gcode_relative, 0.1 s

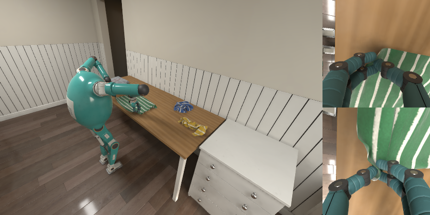R 323 -252 851, 27 -1 -96, 93 26 26, 0, tips 0 -6 144, 12 7 146, -12 7 146. L 334 243 852, 27 0 -96, 95 15 26, 0, tips 0 4 143, 12 -8 146, -12 -3 143. Base. Camera -407 -1263 1666, 63 58 -52, 70 -72 5

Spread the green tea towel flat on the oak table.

T1 G91 G1 X8.7 Y0.0 Z8.3 A-0.3 B-0.2 C0.2 S0.0
T2 G91 G1 X8.9 Y-0.4 Z8.5 A0.0 B-0.3 C-0.4 S0.2
